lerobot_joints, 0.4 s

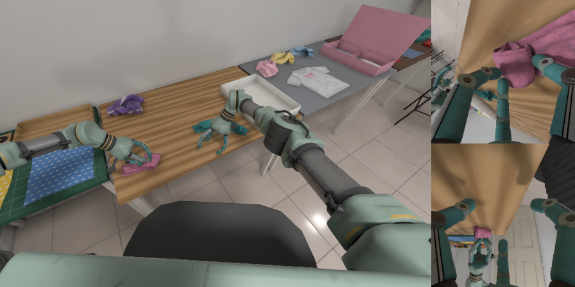R joints 71 -4 -83 26 -101 99 -13, 554 58 837, -34 46 -82, -94 -18 29, 89, tips 0 -53 147, 46 26 146, -46 26 147. L joints 65 67 -91 91 -77 53 95, 473 320 834, 16 -58 -80, -20 77 -60, 36, tips 0 55 147, 10 -6 147, -10 -6 147. Torso joints 397. Base. Head 3 52. Camera 102 7 1425, 62 3 -79, 5 -100 0
{"right_j1.pos": 71.0, "right_j2.pos": -3.5, "right_j3.pos": -83.4, "right_j4.pos": 26.2, "right_j5.pos": -100.6, "right_j6.pos": 98.8, "right_j7.pos": -12.6, "right_grip.pos": 63, "right_thumb_x.pos": 0.0, "right_thumb_y.pos": -52.8, "right_thumb_z.pos": 146.8, "right_index_x.pos": 45.6, "right_index_y.pos": 26.4, "right_index_z.pos": 146.4, "right_middle_x.pos": -45.7, "right_middle_y.pos": 26.3, "right_middle_z.pos": 146.8, "left_j1.pos": 64.6, "left_j2.pos": 66.7, "left_j3.pos": -91.5, "left_j4.pos": 91.0, "left_j5.pos": -77.1, "left_j6.pos": 53.4, "left_j7.pos": 95.0, "left_grip.pos": 26, "left_thumb_x.pos": 0.0, "left_thumb_y.pos": 55.5, "left_thumb_z.pos": 147.0, "left_index_x.pos": 10.1, "left_index_y.pos": -5.8, "left_index_z.pos": 146.7, "left_middle_x.pos": -9.7, "left_middle_y.pos": -5.7, "left_middle_z.pos": 146.5, "t1.pos": 396.8, "forward.pos": 0.0, "left.pos": 0.0, "turn_left.pos": 0.0, "pan.pos": 2.8, "tilt.pos": 51.6}

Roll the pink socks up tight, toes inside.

{"right_j1.pos": 71.0, "right_j2.pos": -3.5, "right_j3.pos": -83.4, "right_j4.pos": 26.2, "right_j5.pos": -100.6, "right_j6.pos": 98.8, "right_j7.pos": -12.7, "right_grip.pos": 63, "right_thumb_x.pos": 0.0, "right_thumb_y.pos": -53.1, "right_thumb_z.pos": 146.8, "right_index_x.pos": 45.6, "right_index_y.pos": 26.9, "right_index_z.pos": 146.2, "right_middle_x.pos": -45.8, "right_middle_y.pos": 26.9, "right_middle_z.pos": 146.7, "left_j1.pos": 73.6, "left_j2.pos": 64.3, "left_j3.pos": -98.7, "left_j4.pos": 95.9, "left_j5.pos": -97.1, "left_j6.pos": 59.9, "left_j7.pos": 113.0, "left_grip.pos": 26, "left_thumb_x.pos": 0.0, "left_thumb_y.pos": 55.6, "left_thumb_z.pos": 147.1, "left_index_x.pos": 10.2, "left_index_y.pos": -5.7, "left_index_z.pos": 146.7, "left_middle_x.pos": -9.7, "left_middle_y.pos": -5.6, "left_middle_z.pos": 146.5, "t1.pos": 396.8, "forward.pos": -0.3, "left.pos": 0.1, "turn_left.pos": 0.0, "pan.pos": 2.8, "tilt.pos": 51.6}
